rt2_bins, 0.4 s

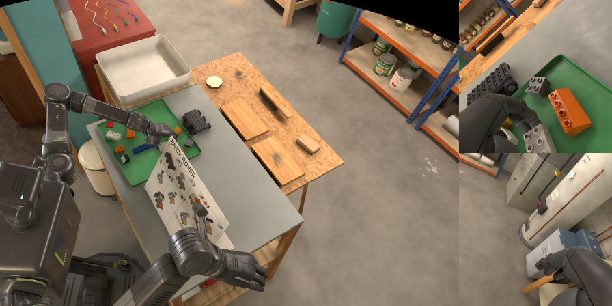R 603 -172 446, 0 0 -100, 100 0 0, 96, tips 15 -12 123, 21 106 124, 4 106 125, -13 107 122, -28 104 102. L 340 535 24, 0 0 -100, -90 -44 0, 58, tips 15 -9 125, 24 -81 125, 6 -82 125, -10 -41 64, -21 -39 58. Base. Camera 531 -422 1298, 6 58 -81, 100 -3 6

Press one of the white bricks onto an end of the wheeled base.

0 128 128 128 128 128 128 0 128 128 128 128 128 128 128 128 128 128 128 128 128 128 128 134 139 146 128 128 128 143 129 121 124 128 134 126 128 134 126 128 128 126 129 128 126 128 128 128
